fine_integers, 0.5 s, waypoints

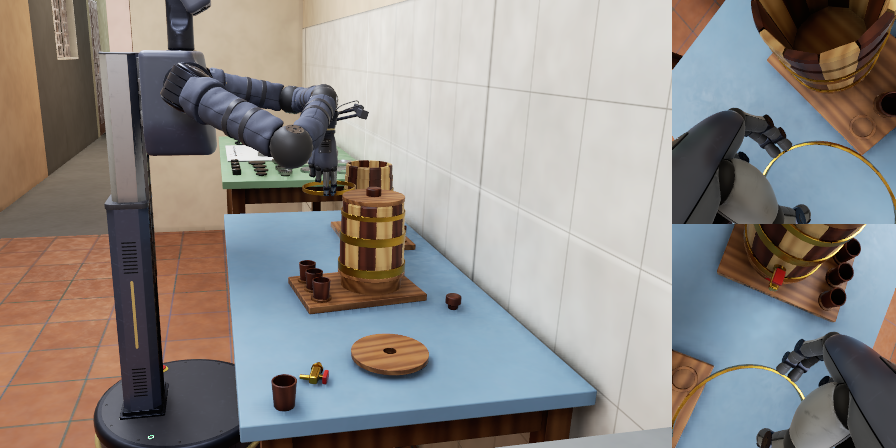R 434 -156 222, 10 54 -84, -14 -82 -55, 58, tips 15 11 124, 24 83 125, 6 84 126, -10 40 66, -21 39 60. L 453 -49 222, -7 -54 -84, -13 -83 55, 57, tips 15 -11 124, 24 -83 125, 7 -84 125, -10 -40 66, -21 -39 60. Base. Camera 121 -1743 559, 20 94 -27, 98 -20 2
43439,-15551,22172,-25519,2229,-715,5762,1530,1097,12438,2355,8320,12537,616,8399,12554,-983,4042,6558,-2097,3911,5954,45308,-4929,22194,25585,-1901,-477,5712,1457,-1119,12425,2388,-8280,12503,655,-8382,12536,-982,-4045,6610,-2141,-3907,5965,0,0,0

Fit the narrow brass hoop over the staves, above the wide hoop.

49944,-11204,29609,-25396,1273,-472,4261,1538,1109,12440,2252,7493,12511,595,7293,12351,-990,4038,6563,-2135,3911,5893,50938,-1673,29711,25463,-1163,-236,4182,1465,-1129,12427,2294,-7425,12423,655,-7282,12436,-985,-4052,6566,-2114,-3910,5972,-2,0,-2
